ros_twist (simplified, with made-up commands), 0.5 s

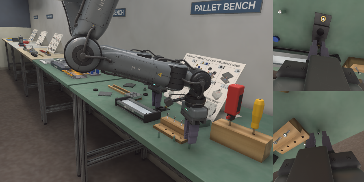R 240 -333 45, 0 0 -100, -40 -92 0, 22. L 369 -1 38, 0 0 -100, -1 -100 0, 12. Base. Camera -308 -756 408, 56 77 -29, 81 -58 4

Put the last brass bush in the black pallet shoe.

right_twist: {linear: {x: 0.000, y: 0.000, z: 0.000}, angular: {x: 0.00, y: 0.00, z: 0.00}}
right_gripper: {position: 0.022}
left_twist: {linear: {x: 0.000, y: 0.001, z: -0.040}, angular: {x: 0.00, y: 0.00, z: 0.00}}
left_gripper: {position: 0.000}
cmd_vel: {linear: {x: 0.000, y: 0.000}, angular: {z: 0.000}}
